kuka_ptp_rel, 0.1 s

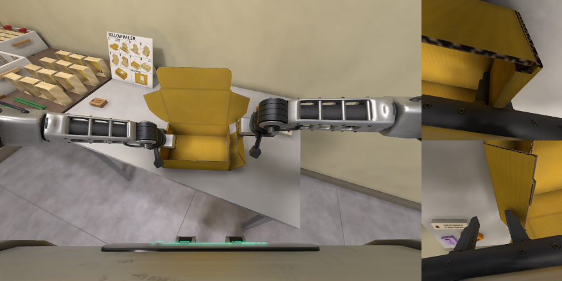R joints 75 43 -98 118 -134 76 -94, 440 -147 120, 42 -2 -91, 5 100 0, 47. L joints 75 43 -114 104 -139 54 -98, 457 185 22, 41 -2 -91, 5 100 0, 9. Torso joints 457. Base. Head 0 54. Camera 111 -1 540, 58 0 -81, 0 -100 0

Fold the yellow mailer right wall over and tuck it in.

R: PTP_REL {A1 -0.18, A2 -3.45, A3 0.30, A4 -1.55, A5 0.09, A6 1.31, A7 1.39}
R: GRIP(47.5)
L: GRIP(8.2)
